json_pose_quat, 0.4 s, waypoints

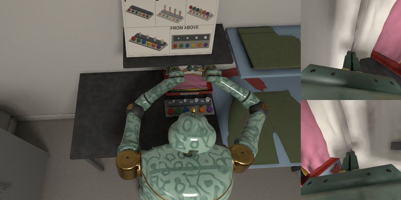R 723 -215 179, 83 -1 -55, 55 0 83, 2. L 725 -20 180, 83 -1 -56, -56 -1 -83, 3. Base. Camera -41 161 1197, 46 -3 -89, -6 -100 0
{"right": {"position": [0.723, -0.215, 0.179], "rotation": [0.337, 0.626, 0.621, 0.330], "gripper": 0.002}, "left": {"position": [0.725, -0.020, 0.180], "rotation": [0.329, -0.624, 0.624, -0.336], "gripper": 0.003}, "base": [0.000, 0.000, 0.000]}

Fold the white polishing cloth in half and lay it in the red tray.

{"right": {"position": [0.744, -0.238, 0.166], "rotation": [0.313, 0.637, 0.632, 0.312], "gripper": 0.000}, "left": {"position": [0.747, -0.043, 0.166], "rotation": [0.304, -0.634, 0.636, -0.319], "gripper": 0.005}}
